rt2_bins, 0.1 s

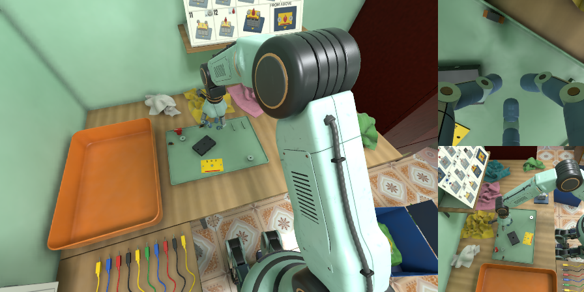R 544 125 65, 6 1 -100, 7 -100 0, 23, tips 0 -19 147, 17 10 146, -17 10 146. Base. Camera 47 197 633, 55 -10 -83, -18 -98 0

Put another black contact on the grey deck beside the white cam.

0 135 140 125 130 127 106 212 128 128 128 128 128 128 128 128 128 128 128 128
